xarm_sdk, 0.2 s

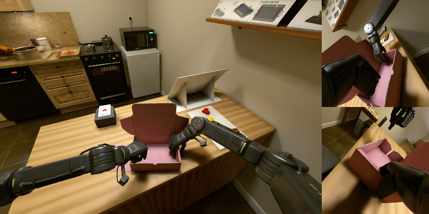R 519 -120 871, 0 0 -100, -8 100 0, 26, tips 13 20 105, 18 58 105, 3 59 105, -11 59 102, -24 61 91. L 434 46 971, 18 -17 -97, -63 74 -24, 0, tips 17 -37 68, 15 -39 104, 5 -37 63, -8 -34 55, -19 -32 50. Base. Head -4 39. Camera 140 -6 1484, 77 -5 -63, -7 -100 0
right.set_servo_cartesian([519.3, -119.5, 871.2, -179.8, 0.0, -175.5])
right.set_gripper_position(277)
right.move_thumb(12.9, 20.0, 104.9)
right.move_index(17.8, 58.5, 105.3)
right.move_middle(2.9, 59.3, 105.3)
right.move_ring(-10.6, 59.2, 102.1)
right.move_little(-23.5, 60.6, 91.3)
left.set_servo_cartesian([434.2, 45.8, 971.1, -165.9, 1.5, -139.1])
left.set_gripper_position(0)
left.move_thumb(17.4, -36.8, 67.6)
left.move_index(15.0, -39.1, 104.3)
left.move_middle(5.2, -36.8, 62.7)
left.move_ring(-8.0, -33.6, 55.4)
left.move_little(-18.9, -32.4, 50.4)
base.move(0.0, 0.0, 0.0)
head.move(-3.8, 39.0)

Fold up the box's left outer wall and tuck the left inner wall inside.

right.set_servo_cartesian([519.5, -118.2, 914.4, -179.8, -0.1, -180.0])
right.move_thumb(13.0, 20.0, 104.9)
right.move_index(17.8, 58.5, 105.2)
right.move_middle(3.0, 59.3, 105.3)
right.move_ring(-10.6, 58.9, 102.1)
right.move_little(-23.5, 60.8, 91.3)
left.set_servo_cartesian([432.1, 110.7, 967.4, -168.0, 1.3, -145.2])
left.move_thumb(17.8, -37.5, 67.2)
left.move_index(14.8, -40.7, 104.7)
left.move_middle(5.1, -36.2, 63.0)
left.move_ring(-8.0, -33.6, 55.3)
left.move_little(-18.7, -32.1, 50.6)
base.move(0.1, 0.0, 0.0)
